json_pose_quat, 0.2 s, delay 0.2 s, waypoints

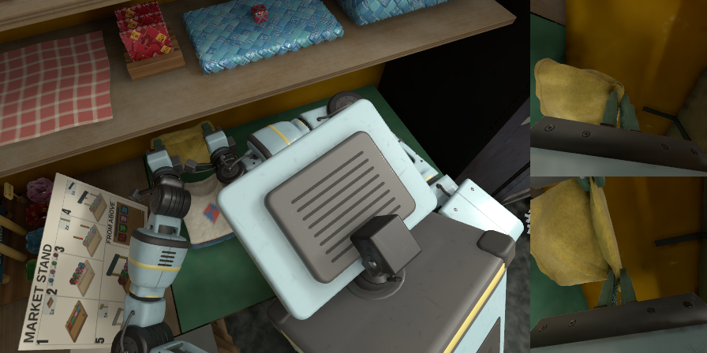R 668 -48 284, 93 -30 -20, 19 -7 98, 8. L 720 75 281, 90 -38 -21, 19 -9 98, 7. Base. Camera 127 216 980, 40 -33 -86, -70 -72 -4
{"right": {"position": [0.668, -0.048, 0.284], "rotation": [0.508, 0.629, 0.452, 0.376], "gripper": 0.008}, "left": {"position": [0.720, 0.075, 0.281], "rotation": [0.523, 0.651, 0.427, 0.346], "gripper": 0.007}, "base": [0.000, 0.000, 0.000]}

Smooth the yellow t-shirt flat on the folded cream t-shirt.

{"right": {"position": [0.669, -0.044, 0.266], "rotation": [0.505, 0.632, 0.453, 0.373], "gripper": 0.006}, "left": {"position": [0.721, 0.080, 0.264], "rotation": [0.519, 0.653, 0.430, 0.345], "gripper": 0.008}}
